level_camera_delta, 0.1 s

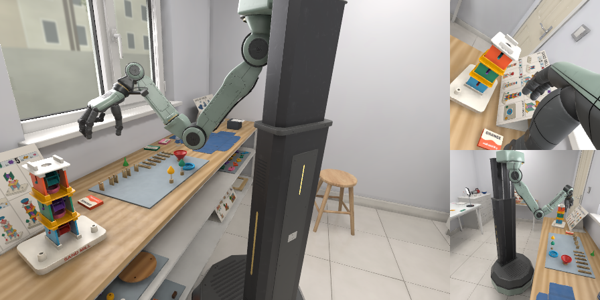R -452 277 890, -15 99 -4, -64 -13 -75, 95, tips 19 -1 149, 31 113 150, 8 113 150, -13 48 80. Base. Camera 595, 1 35 94, 100 -4 0

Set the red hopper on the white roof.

R516511552501503500501t500501500i500501500m500500500r500500500 B500500500
